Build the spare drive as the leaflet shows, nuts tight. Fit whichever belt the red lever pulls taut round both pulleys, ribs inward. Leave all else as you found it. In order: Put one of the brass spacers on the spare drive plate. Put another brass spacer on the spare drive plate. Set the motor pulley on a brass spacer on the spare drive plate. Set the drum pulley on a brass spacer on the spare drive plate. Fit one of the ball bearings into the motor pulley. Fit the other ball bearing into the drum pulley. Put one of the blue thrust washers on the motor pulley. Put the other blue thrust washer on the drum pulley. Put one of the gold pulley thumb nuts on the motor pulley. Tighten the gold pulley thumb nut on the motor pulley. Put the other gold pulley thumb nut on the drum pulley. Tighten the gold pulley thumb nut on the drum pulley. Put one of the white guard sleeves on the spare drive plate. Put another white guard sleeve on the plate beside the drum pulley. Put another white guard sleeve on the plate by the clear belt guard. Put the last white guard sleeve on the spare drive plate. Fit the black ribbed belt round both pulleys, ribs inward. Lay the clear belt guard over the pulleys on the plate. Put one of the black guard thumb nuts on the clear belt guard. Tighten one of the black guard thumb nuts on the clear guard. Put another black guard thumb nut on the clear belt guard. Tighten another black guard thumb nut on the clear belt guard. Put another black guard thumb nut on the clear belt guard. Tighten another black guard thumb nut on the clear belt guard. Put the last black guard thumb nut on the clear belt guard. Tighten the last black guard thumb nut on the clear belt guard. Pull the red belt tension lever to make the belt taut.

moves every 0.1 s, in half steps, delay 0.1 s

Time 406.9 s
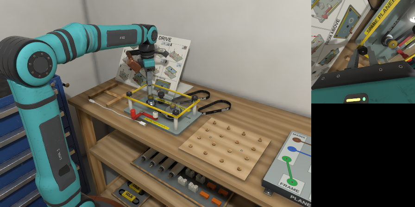C531 R487630516500600500510500400026

R499498497500654500500
R499498497500654500500
R499498497500654500500
R499498497500654500500
R499498497500652500500
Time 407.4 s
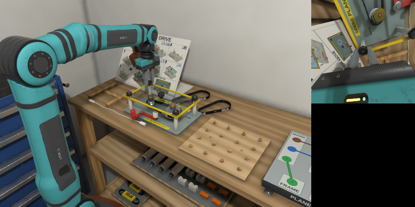C531 R487630516500600500414500449026

R498498496500654500500
R497498498501652498500
R497498498500654500500
R497498498500654500500
R498498496500654500500
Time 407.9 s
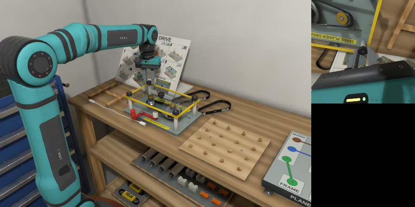C531 R487630516500600500407500538025

R497498498500654500500
R497498498500652500500
R497498498500652500500
R497498498500652500500
R497498498500654500500
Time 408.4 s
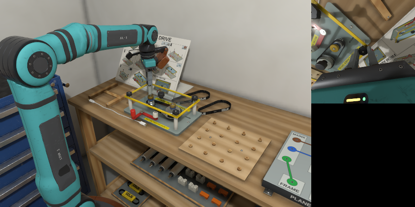C531 R487630516500600501485499599025

R497498498499654502500
R497498498499654502500
R497498498499654502500
R497498498499654502500
R497498498499654502500
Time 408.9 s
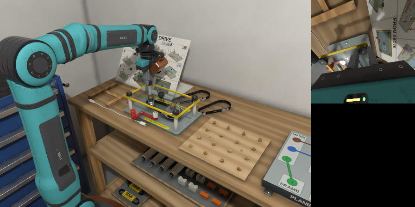C531 R487630516501600500577499564025

R497498498500652500500
R498498499500620500500
R498498499502576501500
hold
hold
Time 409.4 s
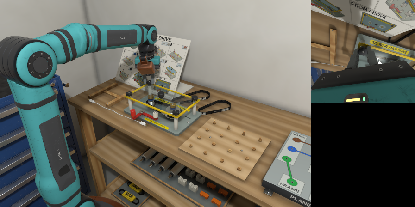C531 R487630516501600500597499477025

hold
hold
R498498499500496500514
R498498499500486500500
R498498499500446500500
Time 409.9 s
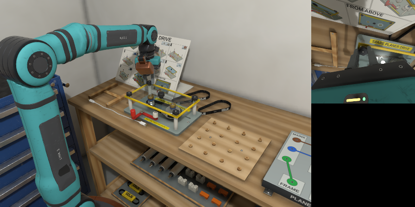C531 R487630516501600500597499475025

R498498499500404500500
R498498499500370500500
R498498499500354500500
R498498499500350500500
R498498499500348500500
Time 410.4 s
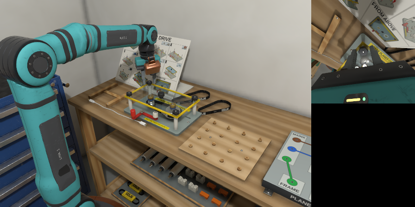C531 R487630516500600500594500533039

R499498497500348500500
R499498497500346500500
R499496497500346500500
R498496499500346500500
R498496499500346500500
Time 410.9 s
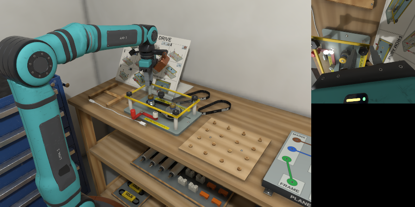C531 R487630516500600500521500598039

R498498499500348500500
R498498499500348500500
R499498497500348500500
R499498497500346500500
R499498497500346500500
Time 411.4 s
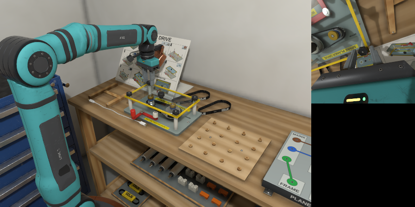C531 R487630516500600500420500561039

R498498499500346500500
R498498499500346500500
R498498499500346500500
R501498498500348500500
R501498498500348500500
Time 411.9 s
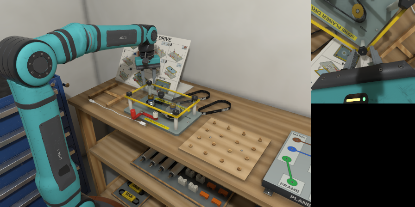C531 R487630516501600500404500472039

R501498498499348502500
R498498499499346502500
R498498499499346502500
R498498499500346500500
R498496499500346500500
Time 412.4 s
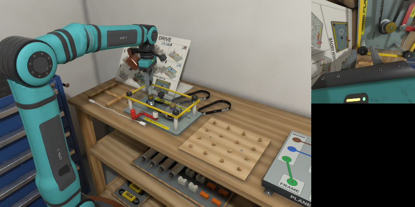C531 R487630516500600500484500401039

R498496499500348500500
R498498499500380500500
R499498497500424500500
hold
hold
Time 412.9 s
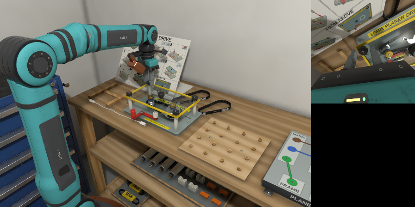C531 R487630516500600500562500421039

R498498499
hold
hold
hold
R499498497500504500461
R499498497500516500500
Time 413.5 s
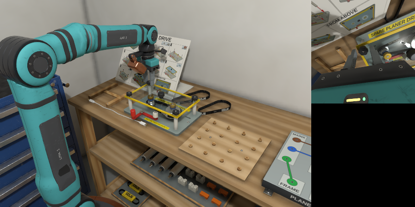C531 R487630516500600500564500423039

R499498497500554500500
R498498499500596500500
R498498499500630500500
R498498499500646500500
R498498499500650500500
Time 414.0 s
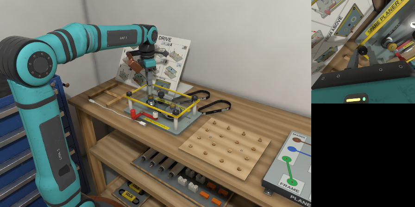C531 R487630516500600500509500400026

R498498499500652500500
R499498497500652500500
R499498497500654500500
R499498497500654500500
R499498497500654500500
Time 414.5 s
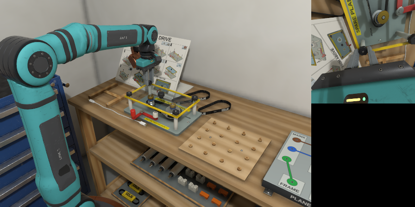C531 R487630516500600500427500432026

R499498497500654500500
R498498496500654500500
R498498496500654500500
R497498498500652500500
R498498499500652500500
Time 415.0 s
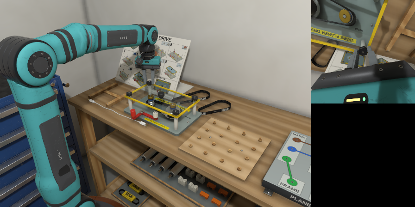C531 R487630516500600500408500538025

R498498499500652500500
R498498499500654500500
R498498499500654500500
R498498499500654500500
R497498498500654500500
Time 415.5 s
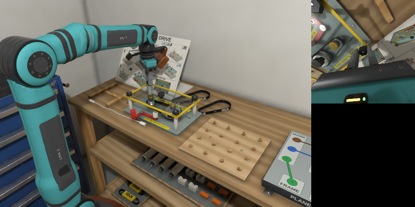C531 R487630516500600500475500597025

R497498498500654500500
R497498498500654500500
R497498498500652500500
R498498499500652500500
R498498499500652500500
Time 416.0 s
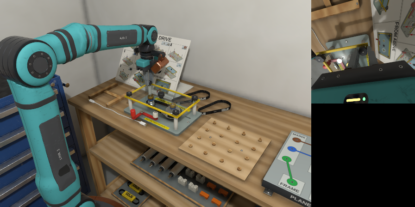C531 R487630516501600500577500564025

R498498499500654500500
R498498499500652500500
R498498499502622501500
R498498499502576501500
hold
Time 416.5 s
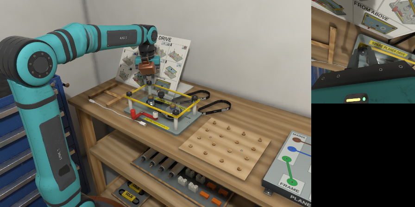C531 R487630516501600500599499484025

hold
hold
hold
R498498499500496500514
R498498499500486500500
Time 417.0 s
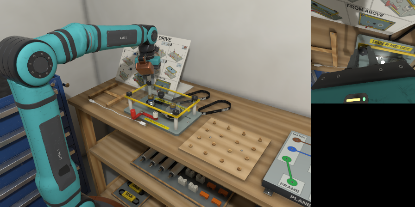C531 R487630516501600500597499475025

R498498499500448500500
R498498499500406500500
R498498499500370500500
R499498497500354500500
R499498497500348500500
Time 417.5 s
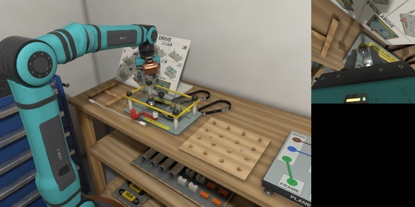C531 R487630516500600500597500523039

R499498497500346500500
R498498499500346500500
R498498499500346500500
R498496499500346500500
R498496499500346500500
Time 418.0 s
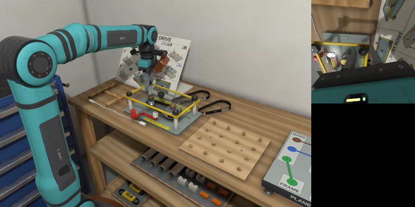C531 R487630516500600500520500598039

R499496497500346500500
R499498497500346500500
R499498497500346500500
R498498499500346500500
R498498499500346500500
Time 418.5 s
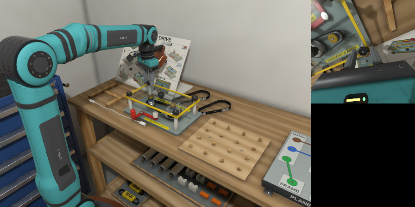C531 R487630516500600500433500575039

R498498499500346500500
R498498499500346500500
R499498497500346500500
R499498497500346500500
R499498497500346500500
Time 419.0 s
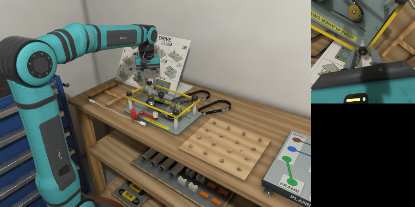C531 R487630516501600500402500481039

R498498499500346500500
R498498499499346502500
R498498499499350502500
R500498500500386500500
R501498498500432500500
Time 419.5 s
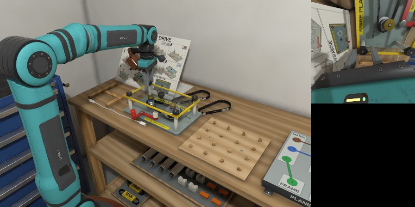C531 R487630516500600500473500404039

hold
R499496497
hold
hold
R498498499500504500461
R498498499500514500500
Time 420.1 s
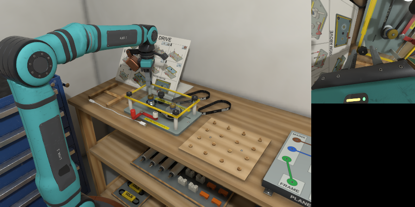C531 R487630516500600500485500401039

R498498499500552500500
R498498499500594500500
R499498497500628500500
R499498497500642500500
R499498497500648500500
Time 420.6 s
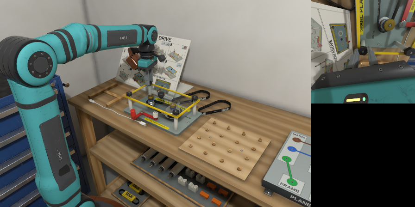C531 R487630516500600500449500414025

R499498497500650500500
R499498497500650500500
R499498497500650500500
R498498496500650500500
R498498496500650500500
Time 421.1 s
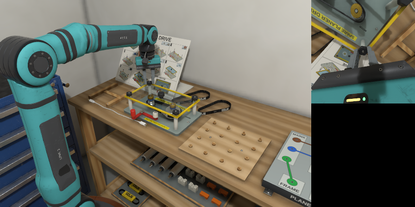C531 R487630516500600500400500496025

R498498496500650500500
R498498496500650500500
R498498496500650500500
R497498498498652499500
R497498498498652499500
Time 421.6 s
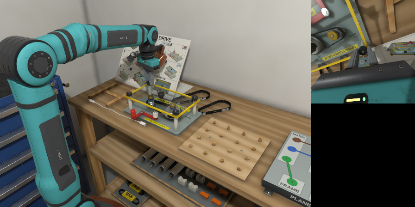C531 R487630516500600500452500588025

R497498498498650499500
R497498498500650500500
R497500498500652500500
R497500498500654500500
R499500497500640500500
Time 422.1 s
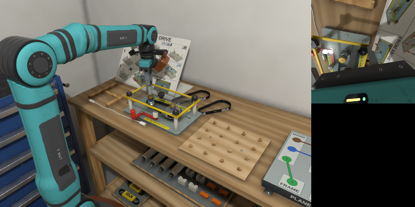C531 R487630516500600500538500592027

R499498497500600500500
hold
hold
hold
hold
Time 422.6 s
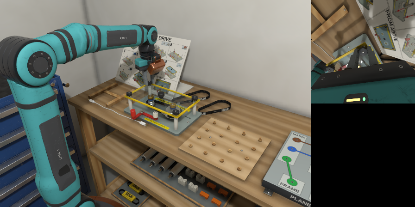C531 R487630516500600500586500552025

hold
R499498497500546500500
R499498497500582500500
R499498497500584500500
R497498498500558500500
hold
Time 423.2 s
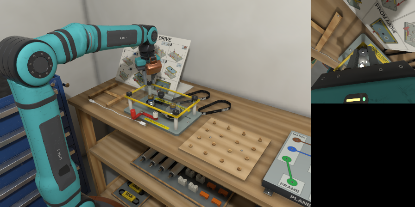C531 R487630516500600500598500521027

hold
hold
hold
R498494496500500500510
R498490496500500500509
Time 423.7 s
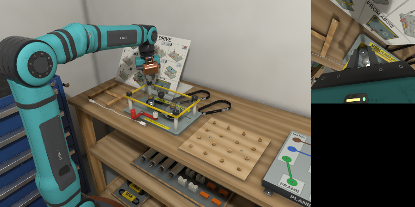C531 R487630516501600500599499514028

R497472494500496500500
R495458488499492497500
R486460471499476495500
R474472448497460489500
R463486424494440483500
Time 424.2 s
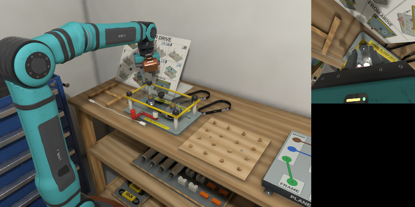C531 R487626515501600500598499518036

R454494404491424479500
R446496393488414477500
R445496387484410475500
R446496386480408475500
R446496386477410475500
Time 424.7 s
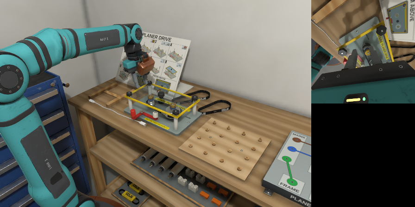C531 R478624497515599498578489561036

R446496386474412478500
R447498391471416479500
R455504405474428481500
R463514424477442484500
R481540450484462491500
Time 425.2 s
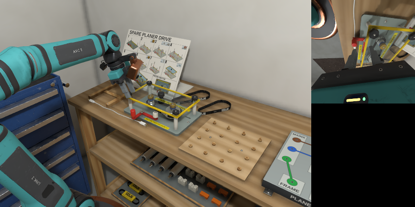C531 R468624476532594496529494595036

R494564471
R510580487
R520582493
R524568495
R521554496
